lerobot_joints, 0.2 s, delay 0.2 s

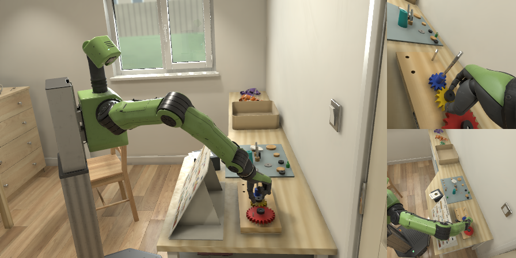R joints -50 119 87 8 115, 514 -480 67, 1 1 -100, 100 10 1, 18, tips 12 24 124, 18 70 125, 6 45 70, -10 42 62. Torso joints 620. Base. Camera -103 -1413 737, 35 88 -32, 92 -39 -6
{"j1.pos": -50.5, "j2.pos": 118.6, "j3.pos": 86.8, "j4.pos": 7.7, "j5.pos": 114.6, "grip.pos": 19, "thumb_x.pos": 12.4, "thumb_y.pos": 24.2, "thumb_z.pos": 123.9, "index_x.pos": 18.4, "index_y.pos": 70.2, "index_z.pos": 124.8, "middle_x.pos": 6.3, "middle_y.pos": 44.6, "middle_z.pos": 69.7, "ring_x.pos": -10.0, "ring_y.pos": 41.9, "ring_z.pos": 62.0, "t1.pos": 620.5, "forward.pos": 0.0, "left.pos": 0.0, "turn_left.pos": 0.0}

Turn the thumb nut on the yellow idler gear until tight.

{"j1.pos": -50.5, "j2.pos": 118.6, "j3.pos": 86.8, "j4.pos": 7.7, "j5.pos": 114.6, "grip.pos": 0, "thumb_x.pos": 3.6, "thumb_y.pos": 39.6, "thumb_z.pos": 123.8, "index_x.pos": 28.0, "index_y.pos": 55.5, "index_z.pos": 123.2, "middle_x.pos": 6.3, "middle_y.pos": 44.6, "middle_z.pos": 68.9, "ring_x.pos": -10.0, "ring_y.pos": 41.9, "ring_z.pos": 62.1, "t1.pos": 620.5, "forward.pos": 0.0, "left.pos": 0.0, "turn_left.pos": 0.0}
